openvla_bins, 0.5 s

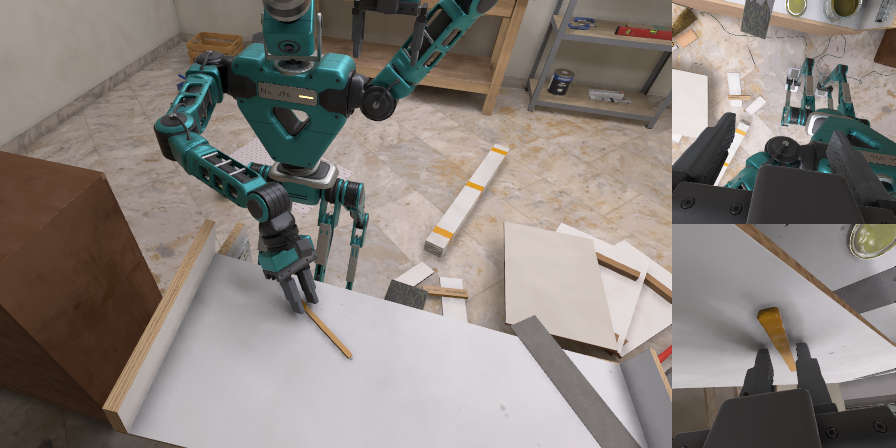R -61 151 778, 29 91 29, 69 -41 59, 26. L 90 -312 729, -3 71 70, -96 -20 17, 94. Camera 846, 3 -71 -70

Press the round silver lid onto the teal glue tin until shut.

129 100 112 117 115 120 179 147 161 150 123 124 126 255
